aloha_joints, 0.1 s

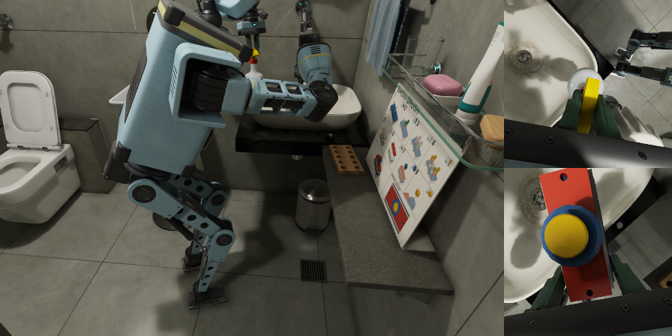R joints 103 1 -65 85 61 -100 37, 529 77 153, 20 15 -97, 61 -79 0, 64. L joints 124 75 -65 130 117 -98 -20, 353 286 275, 3 -26 -96, -99 -16 1, 21. Torso joints 380. Base. Camera -56 -1003 603, 25 79 -57, 96 -30 1
[2.162, 1.316, -1.132, 2.269, 2.049, -1.703, -0.349, 0.19, 1.797, 0.015, -1.143, 1.475, 1.069, -1.744, 0.639, 0.58, 0.380, 0.000, 0.000, 0.000]

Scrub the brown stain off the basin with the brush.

[2.163, 1.313, -1.131, 2.268, 2.050, -1.704, -0.346, 0.00, 1.786, 0.060, -1.130, 1.522, 1.066, -1.764, 0.673, 0.49, 0.380, 0.001, -0.003, 0.035]
